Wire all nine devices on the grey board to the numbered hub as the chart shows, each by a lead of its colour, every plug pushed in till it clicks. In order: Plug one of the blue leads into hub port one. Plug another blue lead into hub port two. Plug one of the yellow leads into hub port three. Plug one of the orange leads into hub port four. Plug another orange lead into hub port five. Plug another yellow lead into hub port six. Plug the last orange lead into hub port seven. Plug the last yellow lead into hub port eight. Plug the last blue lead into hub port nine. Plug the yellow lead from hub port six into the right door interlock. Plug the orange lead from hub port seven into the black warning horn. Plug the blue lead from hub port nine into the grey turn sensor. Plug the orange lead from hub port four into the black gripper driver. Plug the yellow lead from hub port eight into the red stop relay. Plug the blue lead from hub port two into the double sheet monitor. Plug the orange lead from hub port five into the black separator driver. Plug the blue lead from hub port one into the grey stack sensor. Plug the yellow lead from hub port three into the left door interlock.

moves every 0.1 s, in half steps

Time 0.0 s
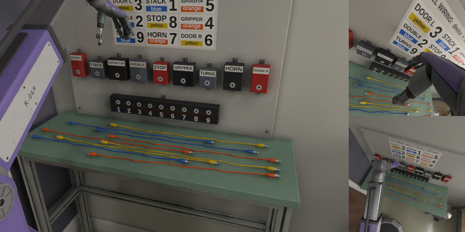C526 R446546504500600500553500585093t515490622i521603619m504605623r487605619l472601598e432507457

R501498496
Rm500499500
Ri498500500m500485501r500493502l500498501
R501498498i496500500m500461494r500464501l501481507
Ri495500500m501442477r501442485l504457503
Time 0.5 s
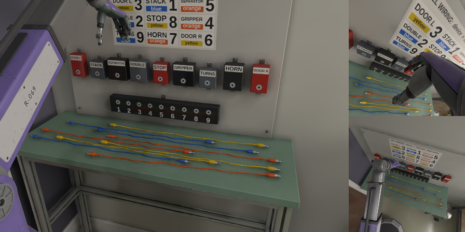C526 R446546504500600500553500585086t515490622i518603619m504578622r487583623l472591603e432507457

Rm502449466r503439464l509440482
Rm502470470r504461462l509451467
Ri499500500r503484472
Rm501497493r501497489l503492483
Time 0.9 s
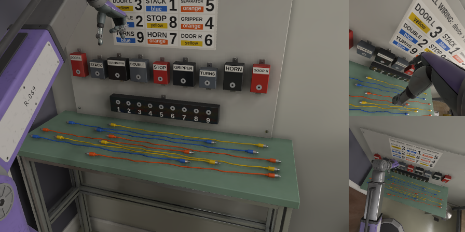C526 R446546504500600500553500585065t515490622i516603619m506537588r491532582l481533574e432507457

Rm500499498r500499495l501499495
R501492496r500499497l501500498
R501482496e500484500
R501466498e497468501
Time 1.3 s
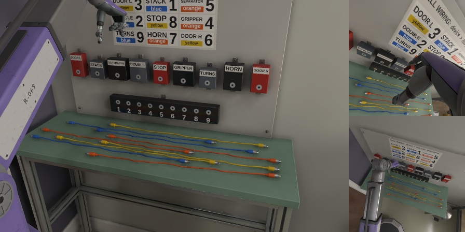C526 R446543504500600500553500585065t515490622i516603619m506536587r491532579l482533571e432506457

R501454498e499456502
R501444498e500446500
R501440496e500444500
R501450496e500452500
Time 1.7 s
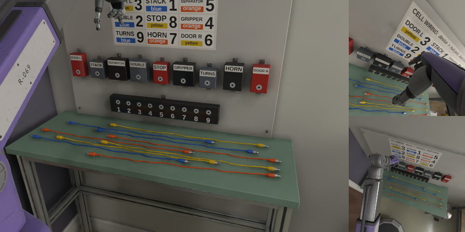C526 R446532504500600500553500585065t515490622i516603619m506536587r491532579l482533571e432495457

R501456496e500458500
R501454498e497456501
R501450498e501454503
R501452498e502454501
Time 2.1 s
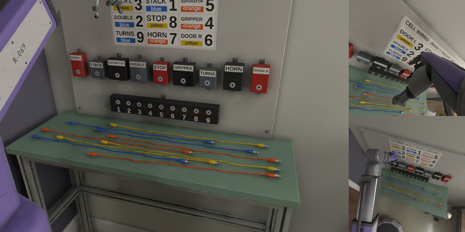C526 R446523504500600500553500585065t515490622i516603619m506536587r491532579l482533571e432486457

R501458496e500460500
R501468496e501468498
hold
hold
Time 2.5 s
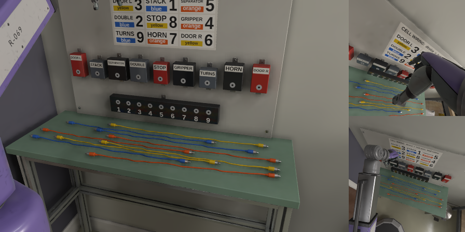C526 R446518504500600500553500585065t515490622i516603619m506536587r491532579l482533571e432479457

hold
hold
hold
hold
B499496500
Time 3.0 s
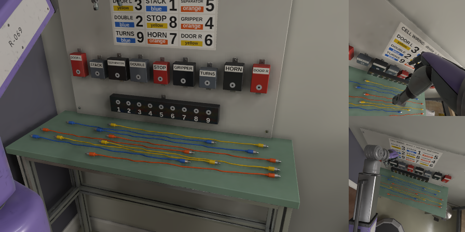C526 R446518504500600500553500585065t515490622i516603619m506536587r491532579l482533571e432480457

B498485500
B496471500
B495463500
B495466500
